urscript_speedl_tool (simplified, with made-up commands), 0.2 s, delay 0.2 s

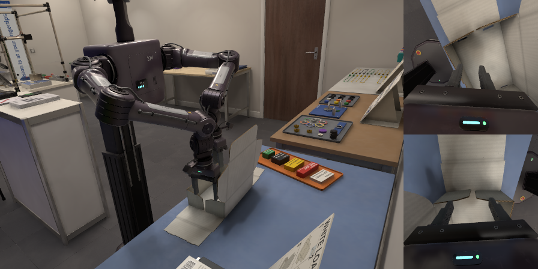R -26 589 853, 1 100 -1, -85 1 52, 76. L 31 557 1031, 9 100 -1, 47 -5 -88, 34. Base. Camera 675, -3 38 93, 100 7 0

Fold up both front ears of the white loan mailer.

right: speedl(in_tool([0.000, 0.000, 0.000, 0.00, 0.00, 0.00]), a=5)
right: rq_move(73)
left: speedl(in_tool([0.053, -0.035, -0.005, -0.13, 0.11, 0.94]), a=5)
left: rq_move(177)
set_base([0.000, 0.000, 0.00])
